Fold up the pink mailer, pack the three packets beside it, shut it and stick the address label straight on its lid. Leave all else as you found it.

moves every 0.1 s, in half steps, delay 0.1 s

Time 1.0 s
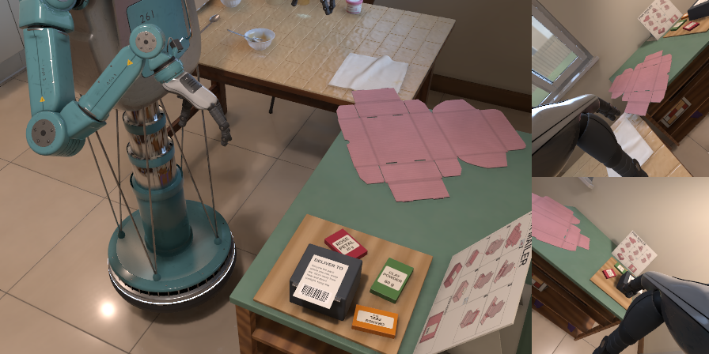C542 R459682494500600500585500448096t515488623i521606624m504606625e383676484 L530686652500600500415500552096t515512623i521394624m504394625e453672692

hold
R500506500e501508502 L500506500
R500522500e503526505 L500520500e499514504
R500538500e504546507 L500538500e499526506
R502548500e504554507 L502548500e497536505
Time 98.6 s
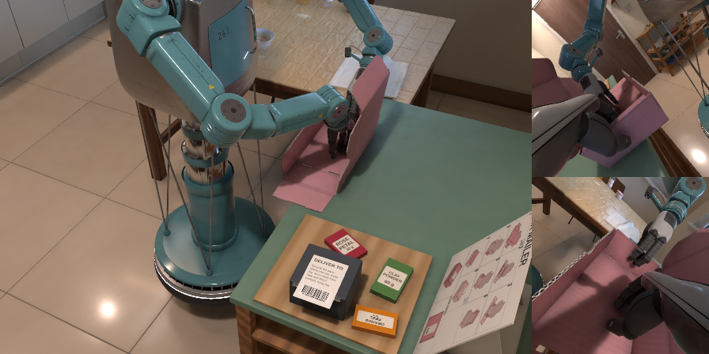C542 R541741544493599490561512578022t515529625i521565625m504566625e473675491 L556735578492598482543520588010t515461623i522437625m504433623e547668668

L497488493
hold
Ri501521502 L499486494m500501500
Lt504473487
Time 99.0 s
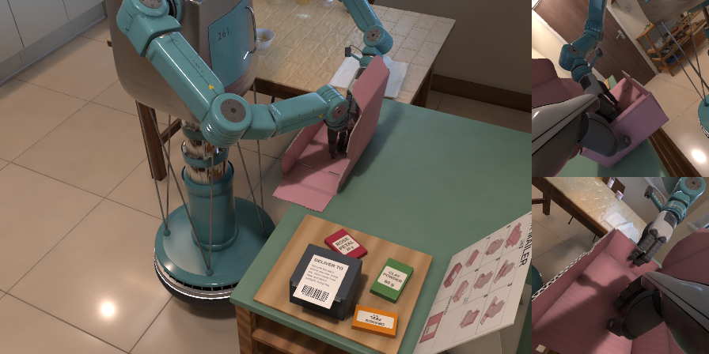C542 R541740544493599490561512578022t515529625i521565625m504566626e473675491 L556735578492598482543519588010t515460623i521437624m504434623e547668668

Lt504472487i499515495m500502500
Rm500506502
hold
L498490491
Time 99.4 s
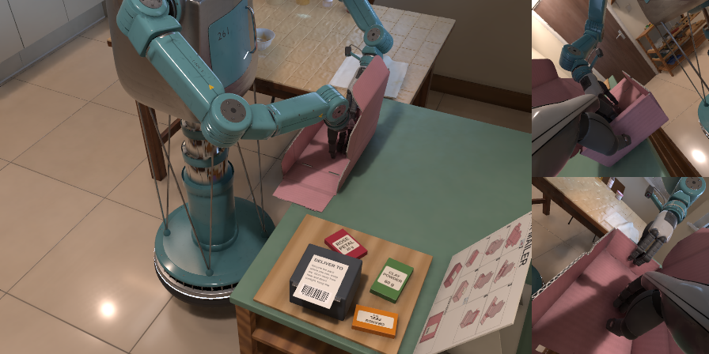C542 R541740544493599490561512578022t515529625i521565625m504566625e473675491 L556735578492598482543519588008t516459624i521438625m504435623e547668668

Ri501522502m499506502
hold
L498492491t503475488i499512496
L498500491507502497500t503478490i499510496m500499500
L496508489516502492500t502479491i499509497
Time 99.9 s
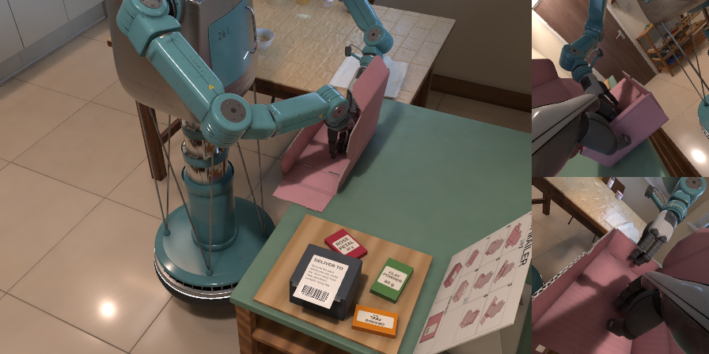C542 R541740544493599490561512578022t515529625i521565625m504566625e473675491 L556735578492598482543519588008t516459624i521438625m504435623e547668668

L495514486521500491500t502481492i500508497
Rm500505502 L495522486523500491500t502482493i500507498m500499501
Rm500504502 L495530488523502489500t502483493i500508497
Ri501521503 L493536488523502489500m500499501
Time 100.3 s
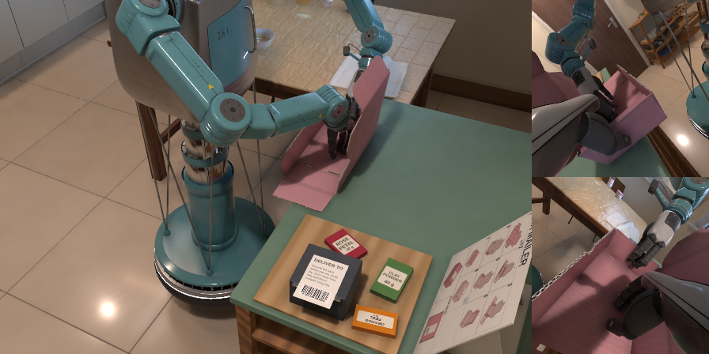C542 R541740544493599490561512578023t515528625i521566625m504567625e473675492 L556737578499600498544502590009t516460624i521438624m504434624e551664662

L494528490t501483494i499508498m500499500
Rm500503502 Li499506499
L497514495502500500500
Lt502482493i500506498
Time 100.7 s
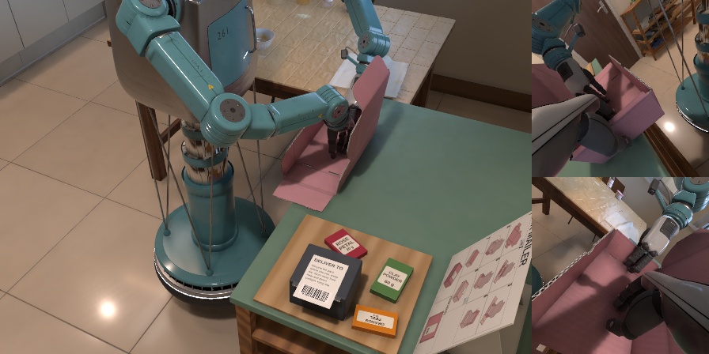C542 R541740544493599490561512578023t515528625i521565626m504567626e473675491 L556739577503600506544493590011t515462625i520440624m504433624e552664659

hold
Rm500502501 Lt502486495i500505498
Ri501522501 Lt500495499i500501500
Lt500501500i500499500
Rm499501500 Li500498501m500498500
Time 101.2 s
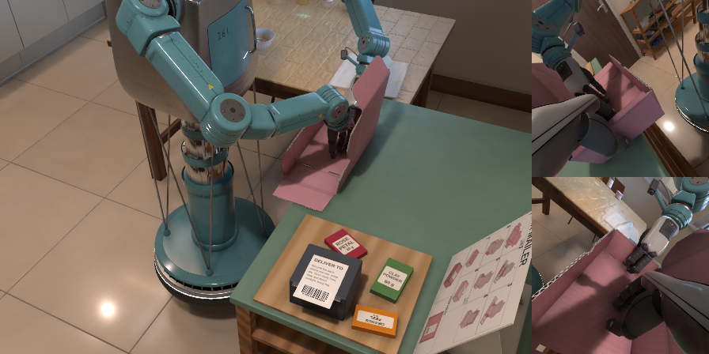C542 R541740544493599490561512578022t515528625i521565626m504567626e473675491 L556739577503600507543493590012t515463625i521440624m504433624e552664659

Lt500500499i500497500m500497500
Lt500500499i500497500m500496500
Rm500501501 Lt501501499
Li499500500m500500501
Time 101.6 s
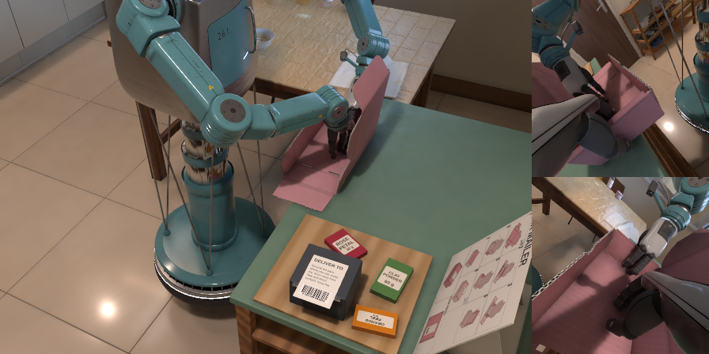C542 R541740544493599490561512578023t515528625i521566625m504566626e472675491 L555740577503600507544493590018t514467625i521437624m504430624e552665658

Ri501520502 L502500500i500501500m500502500
Rm500500501 L503494507496502501500t501499500m500504500
L504482511493502503500i500501500m500505499
L502462509493500504500t500501501i500500501m500504500e503480521
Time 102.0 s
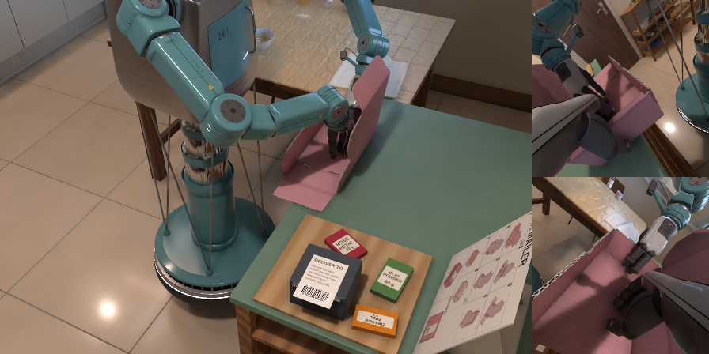C542 R541740544493599490561512578023t515528625i521566625m504566626e473675491 L555739578503600505545494589018t515468624i521437624m504431624e551665659

L501442504t500505501i500498501
Ri500520502m501500500 L500434502497500503500t500505500
L501436502497500503500m500500501
L507456512498500501500i500498500
